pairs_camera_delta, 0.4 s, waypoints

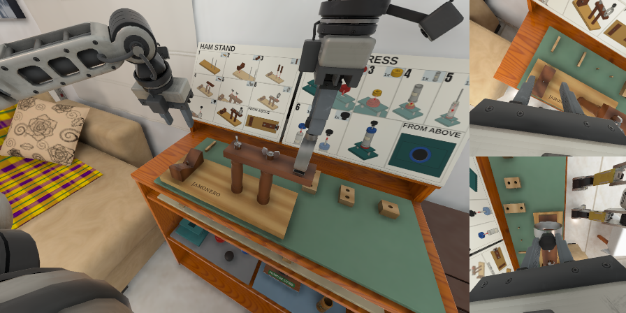R 137 -59 293, 1 78 63, -32 60 -74, 30. L -148 -95 465, 8 46 88, 98 14 -16, 50. Base. Camera 425, 0 -78 -62

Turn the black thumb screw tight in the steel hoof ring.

R: position x=+0 y=+0 z=+0 rotation rx=+0.0 ry=-0.1 rz=+0.0 grip=+12 | L: position x=+0 y=+0 z=+0 | base forward=+0 left=+0 turn_left=+0.0
